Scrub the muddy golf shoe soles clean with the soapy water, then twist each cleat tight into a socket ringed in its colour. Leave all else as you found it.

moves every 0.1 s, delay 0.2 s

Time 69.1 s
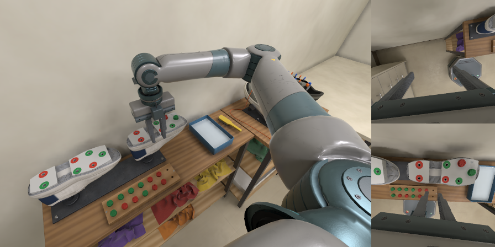C543 R476621344500600501585499553030e556559372 L339595233500600500583500555128e353548151 E467544

R478554452499484500500e456534496
R478556454499484500500e455536493
R479556456499484500500
R483554465500487501500
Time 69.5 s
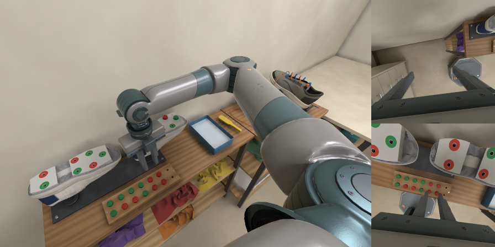C543 R468639327501600500573499568030e541570371 L339595233500600500583500555128e354548151 E467544

R488550476500492501500
R494544487500496501500
R499536495
R501524498
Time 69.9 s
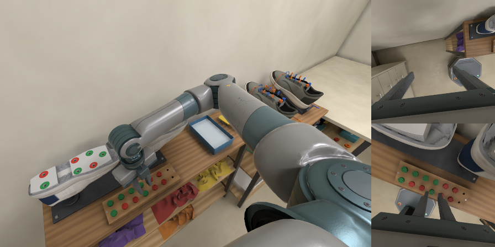C543 R463657317501600500564500576030e531582367 L339595233500600500583500555128e354548152 E467544

R501511500
hold
hold
hold
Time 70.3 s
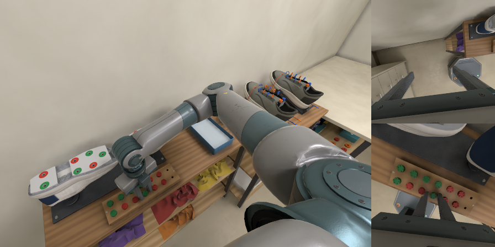C543 R463663317500600500564500577030e531586366 L339595233500600500583500555128e354548151 E467544

hold
hold
hold
R501499501
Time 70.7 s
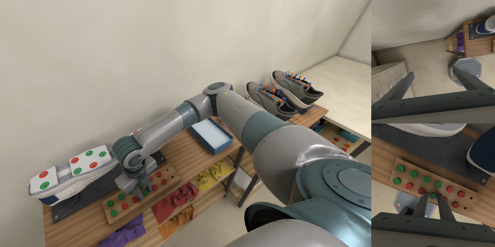C543 R463663317500600500564500577030e532586366 L339595233500600500583500555128e354548151 E467544

hold
hold
hold
R501499500500500500469
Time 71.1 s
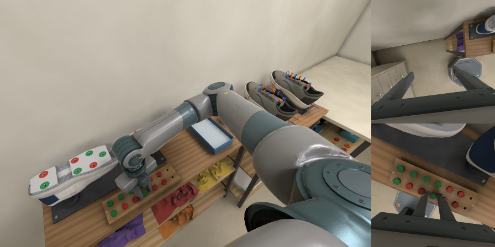C543 R463663317500600500564500577030e532586366 L339595233500600500583500555128e354548151 E467544

hold
hold
hold
R502497500
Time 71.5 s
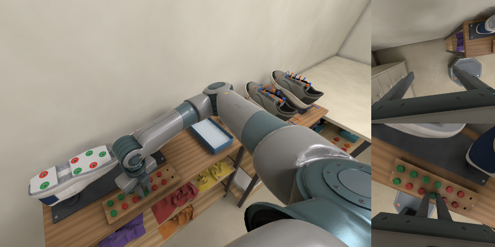C543 R463663317500600500564500577020e532586366 L339595233500600500583500555128e354548151 E467544

R502484500
R503469501500499500500
R508456509500494500500
R514449519500488500500
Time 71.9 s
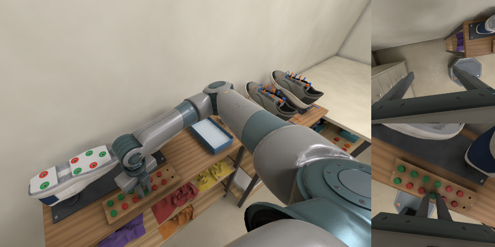C543 R463658318500600500564500577020e532583367 L339595233500600500583500555128e354548151 E467544

R522447531500482500500
R528447538500478500500e543453511
R531447542500475500500e549456508
R532447544500474500500e550458504
